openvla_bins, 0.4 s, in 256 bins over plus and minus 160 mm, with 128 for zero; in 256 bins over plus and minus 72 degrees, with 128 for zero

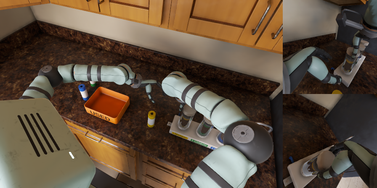R 213 69 728, -1 64 77, 100 2 0, 63, tips 13 1 104, 18 77 105, 3 77 105. L 81 15 759, 50 86 13, -75 50 -43, 56, tips 13 -5 104, 18 -73 106, 3 -74 105. Base. Camera 777, 1 -64 -77

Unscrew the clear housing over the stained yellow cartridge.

128 128 128 128 161 167 202 128 128 128 128 128 128 128 128 128 128 128 128 128 128 128 177 128 128 128 128 128 128 128 128 128 128 128 128
